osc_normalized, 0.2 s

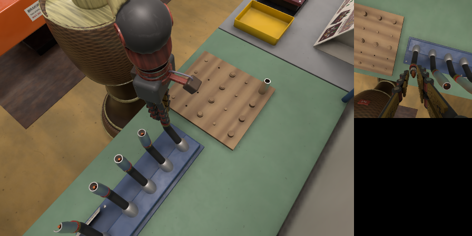R 512 -236 197, -1 0 -100, 24 -97 -1, 21. Camera 719 -423 711, -29 33 -90, 82 58 -5

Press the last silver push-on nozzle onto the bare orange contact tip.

[0.008, 0.006, 0.093, -0.010, -0.005, 0.009, 0.69]
